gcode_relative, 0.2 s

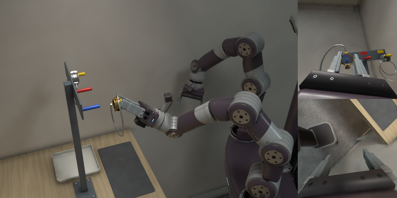R 308 -284 181, 16 24 -96, 98 -15 13, 94. L 549 117 502, 78 20 59, 42 -87 -26, 35. Base. Camera 380 1029 1154, 7 -82 -57, -100 -9 0

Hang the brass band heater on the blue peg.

T2 G91 G1 X16.5 Y3.6 Z1.0 A0.0 B0.0 C0.0 S25.4
